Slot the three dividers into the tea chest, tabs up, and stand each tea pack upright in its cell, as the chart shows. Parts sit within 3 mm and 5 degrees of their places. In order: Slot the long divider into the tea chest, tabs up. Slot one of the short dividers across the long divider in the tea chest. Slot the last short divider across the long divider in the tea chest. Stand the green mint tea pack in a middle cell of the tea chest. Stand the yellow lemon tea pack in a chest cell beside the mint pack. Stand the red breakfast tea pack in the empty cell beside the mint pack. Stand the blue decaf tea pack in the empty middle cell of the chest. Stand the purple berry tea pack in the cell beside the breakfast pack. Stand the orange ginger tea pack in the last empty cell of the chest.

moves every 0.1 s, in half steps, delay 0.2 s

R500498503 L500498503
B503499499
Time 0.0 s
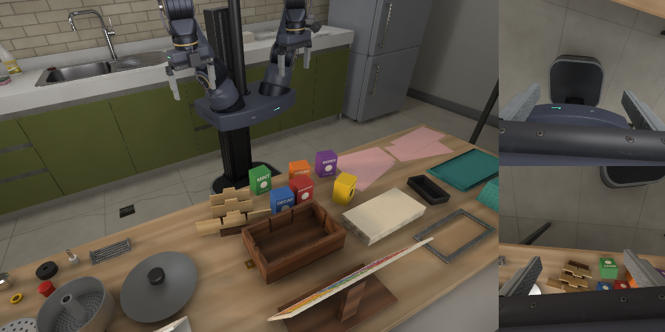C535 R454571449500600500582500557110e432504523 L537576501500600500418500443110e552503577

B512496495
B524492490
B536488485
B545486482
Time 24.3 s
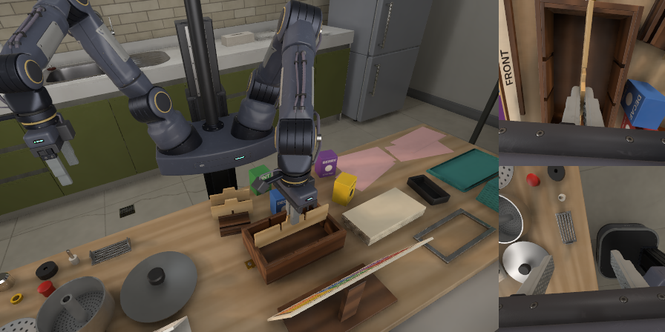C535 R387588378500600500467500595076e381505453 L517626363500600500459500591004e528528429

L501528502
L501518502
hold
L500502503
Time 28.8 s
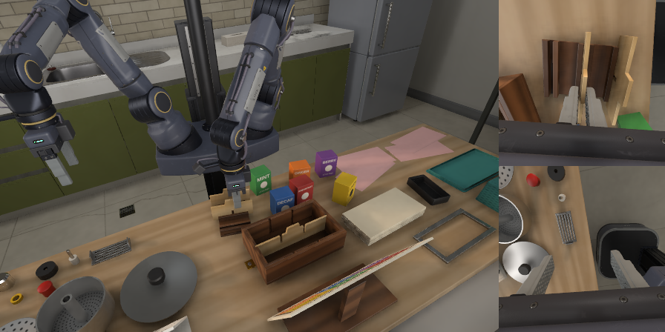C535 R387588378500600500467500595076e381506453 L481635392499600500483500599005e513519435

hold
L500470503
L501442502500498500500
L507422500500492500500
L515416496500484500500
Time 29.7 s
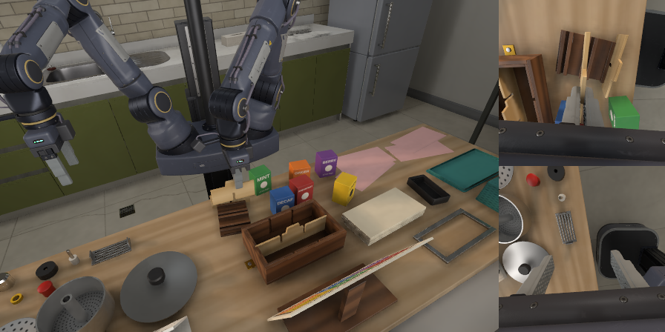C535 R387588378500600500467500595076e381506453 L485615390499600500465500594004e518512446

L530488487498464501500
L530492487498464501500
L533496487500462500500
L531496488500462500500
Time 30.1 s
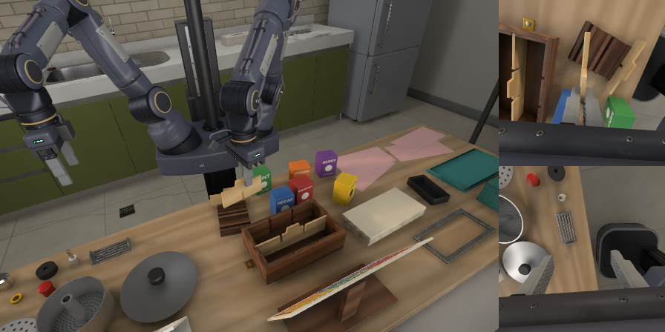C535 R387588378500600500467500595076e381506453 L492612386499600498440501580004e519511448

L530498487497464500500
L530498487497464500500
L530498487498462501500
L530500487498464501500
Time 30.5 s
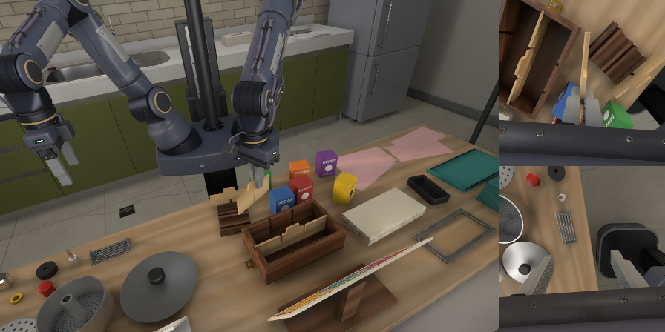C535 R387588378500600500467500595076e381506453 L498612383500600497420502560004e519511448

L532500486497464500500
L531498488497462500500
L530498490498462501500
L530498487498464501500
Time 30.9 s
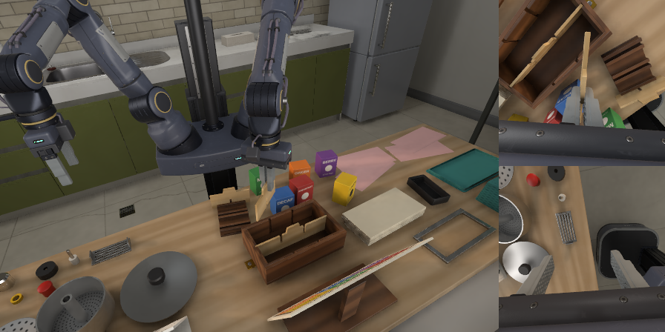C535 R387588378500600500467500595076e381506453 L504612380500600496408502539004e519511447

L530500487498464501500
L530500487498464501500
L530498487498464501500
L531498488500464500500
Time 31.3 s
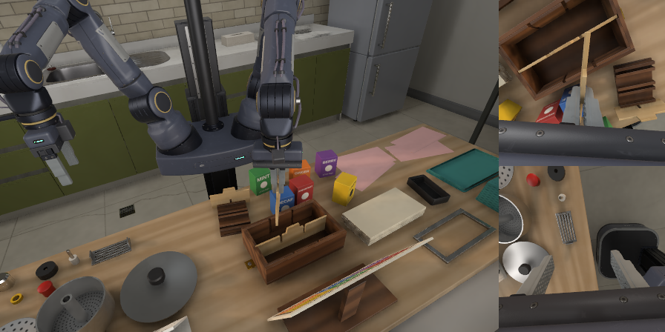C535 R387588378500600500467500595076e381506453 L511612376501600495400501508004e519512446

L533498487499462498500
L532500486497462500500
L530506487498464501500
L529512488498464501500
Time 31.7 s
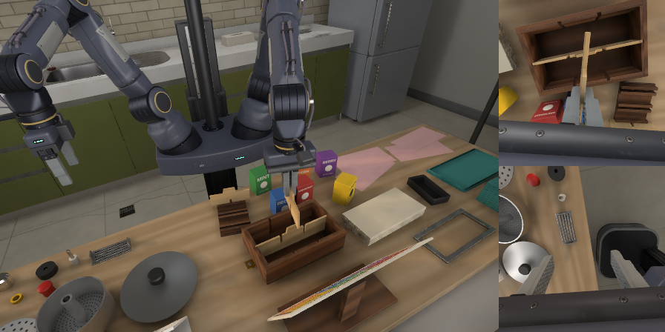C535 R387588378500600500467500595076e381506453 L517612374502600495401501484004e519513444

L522526493497472500500
L516534495497482500500
L509524498500492500500
L503508500500498500500
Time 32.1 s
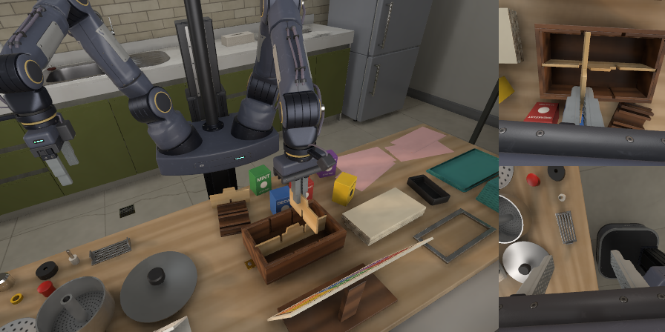C535 R387588378500600500467500595076e381506453 L523617371503600494408500460004e518516440

hold
hold
L500504503
L500510503
